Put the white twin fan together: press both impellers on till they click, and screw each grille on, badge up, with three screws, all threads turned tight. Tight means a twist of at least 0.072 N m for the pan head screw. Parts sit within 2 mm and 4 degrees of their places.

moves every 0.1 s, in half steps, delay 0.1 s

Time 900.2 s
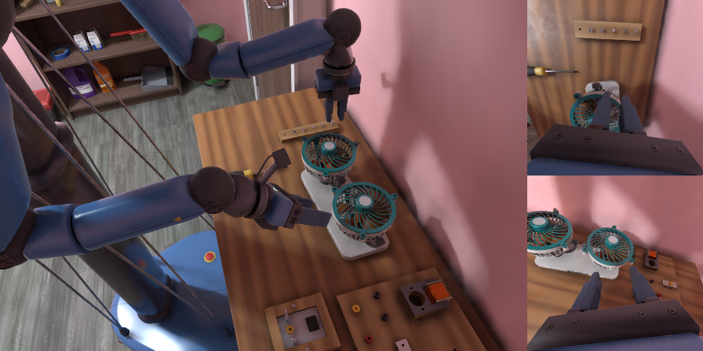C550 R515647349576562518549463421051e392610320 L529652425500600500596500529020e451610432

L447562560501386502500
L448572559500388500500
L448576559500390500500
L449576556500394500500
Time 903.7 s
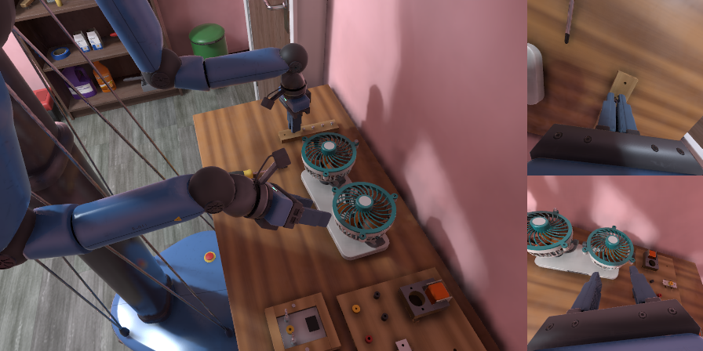C550 R515647349576562518549463421051e392610320 L508679446500600500448500585007e428616437

L507446457498418501500
L508438451500406500500
L507434449500400500500
L508434448498398501500
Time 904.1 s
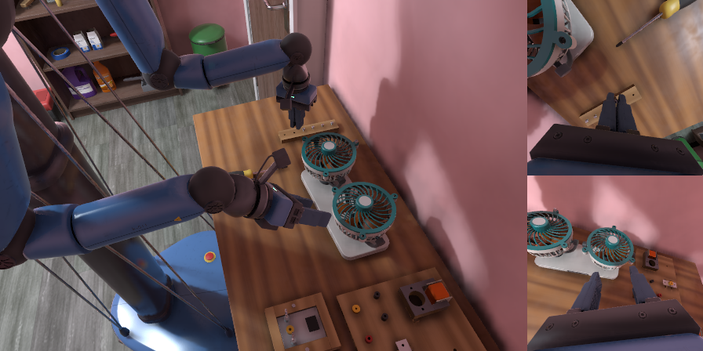C550 R515647349576562518549463421051e392610320 L509666435500600500405500533007e430616435

L508438448498396501500
L507444447500396500500
L507454447500398500500
L507464449498402501500
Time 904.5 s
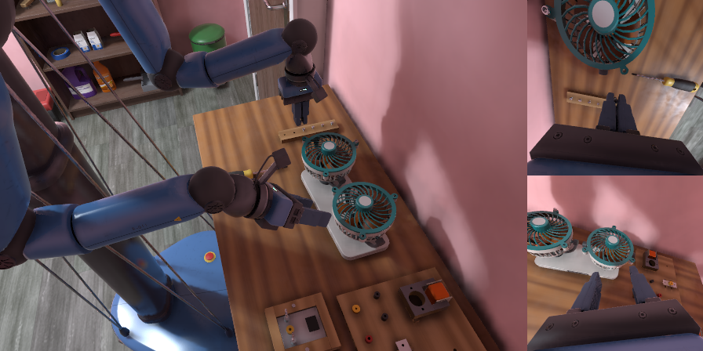C550 R515647349576562518549463421051e392610320 L511654424500600500410500456007e434615433

L507476457498412501500
L504486463500426500500
L504494473500444500500
L504498481500462500500
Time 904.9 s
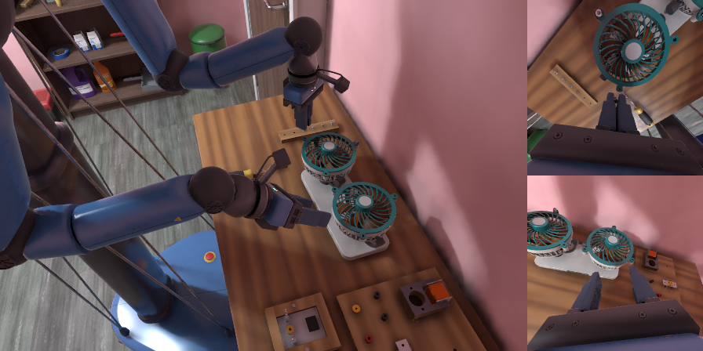C550 R515647349576562518549463421051e392610320 L512650415500600500448500415007e437614431

L502500489500478500500
L501500497500490500500
hold
hold
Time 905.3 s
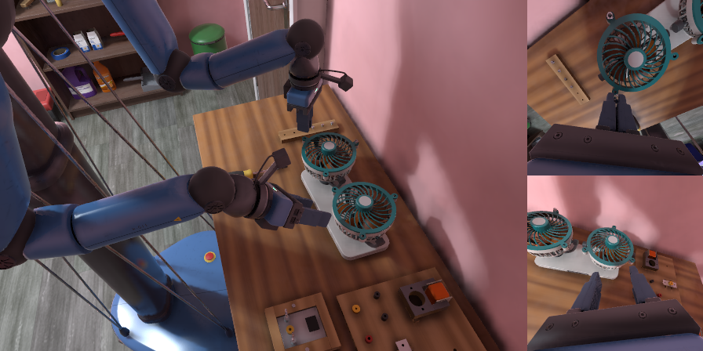C550 R515647349576562518549463421051e392610320 L513650414500600500457500410007e438614430

hold
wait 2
L500506500
L502514499
L502520499
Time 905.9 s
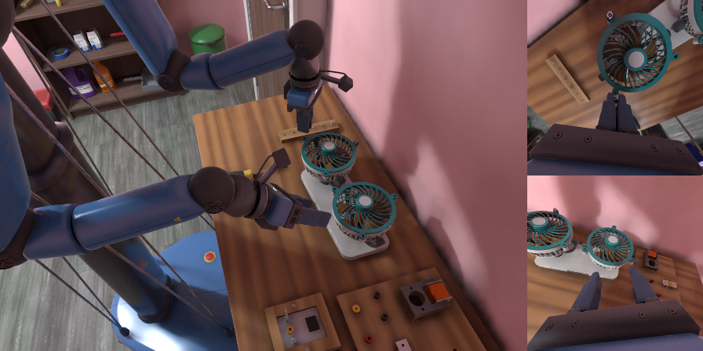C550 R515647349576562518549463421051e392610320 L513651414500600500457500410007e438614430

L499524498
L500522500
L500520500
L500514500
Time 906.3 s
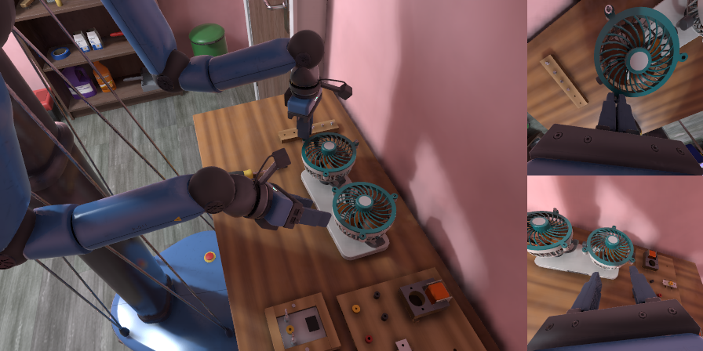C550 R515647349576562518549463421051e392610320 L513657414500600500457500410007e437615431

L500508500
L500504500
hold
hold
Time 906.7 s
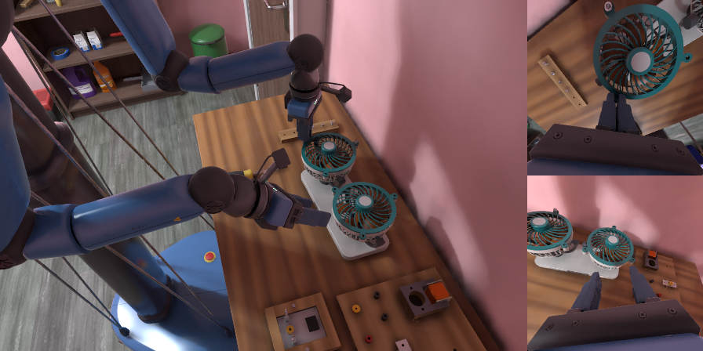C550 R515646349576562518549463421051e392610320 L513657414500600500457500410007e436615431

L500502500500550500500
L500502500500600500500
L500502500500616500500
L500502500498618501500
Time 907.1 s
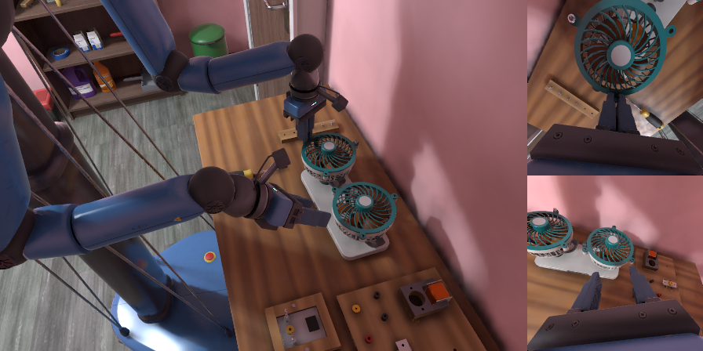C550 R515647349576562518549463421051e392610320 L513658414500600500414500449007e436615431

L500502500498618501500
L500502500500618500500
L500502500500618500500
L500502500500618500500
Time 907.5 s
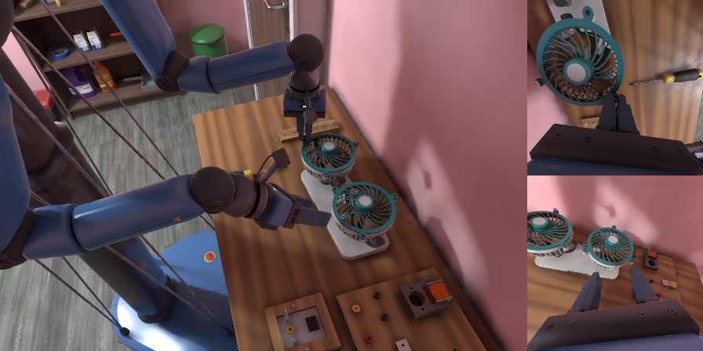C550 R515647349576562518549463421051e392610320 L513658414500600500406500535007e436615431

L500502500500618500500
L500502500500620500500
L500502500500620500500
L500502500500618500500
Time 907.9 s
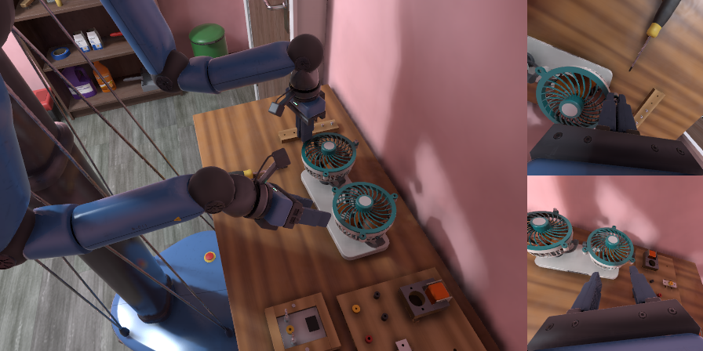C550 R515647349576562518549463421051e392610320 L513658414500600500469500595007e436615431

L500502500500618500500
L500502500500618500500
L500502500500618500500
L500502500500618500500
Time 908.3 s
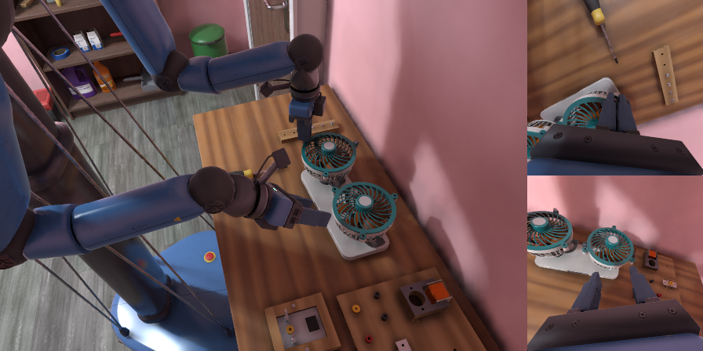C550 R515647349576562518549463421051e392610320 L513658414500600500555500584007e436615431

L500502500500618500500
L500502500500618500500
L500502500500618500500
L500502500500620500500
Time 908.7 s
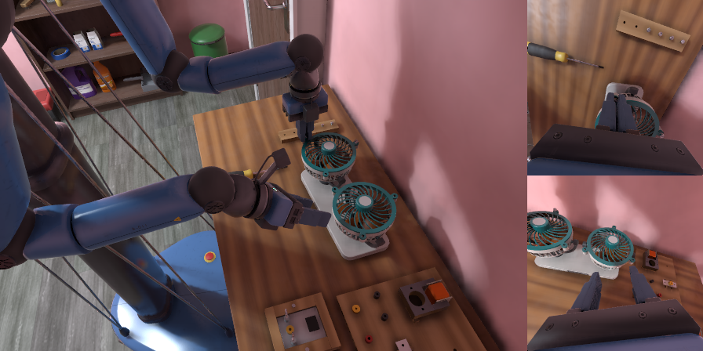C550 R515647349576562518549463421051e392610320 L513658414500600500600500510007e436615431

L500502500500620500500
L500502500500610500512
L500502500500568500500
L500502500500524500500
